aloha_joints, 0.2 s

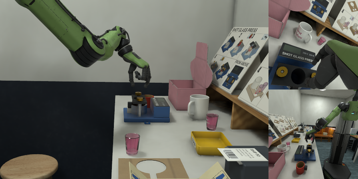R joints 15 38 86 -103 87, 451 -514 148, 0 1 -100, -14 -99 -1, 24, tips 15 19 124, 15 74 125, 6 44 74, -10 41 66. Torso joints 814. Base. Camera -765 -677 383, 97 15 -21, 16 -99 2
[0.269, 0.664, 1.498, -1.794, 1.521, 0.25, 0.015, 0.019, 0.124, 0.015, 0.074, 0.125, 0.006, 0.044, 0.074, -0.010, 0.041, 0.066, 0.814, 0.000, 0.000, 0.000]

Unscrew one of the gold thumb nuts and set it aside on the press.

[0.264, 0.666, 1.463, -1.844, 1.642, 0.26, 0.015, 0.019, 0.124, 0.015, 0.074, 0.125, 0.006, 0.044, 0.074, -0.010, 0.041, 0.066, 0.814, 0.000, 0.000, 0.001]
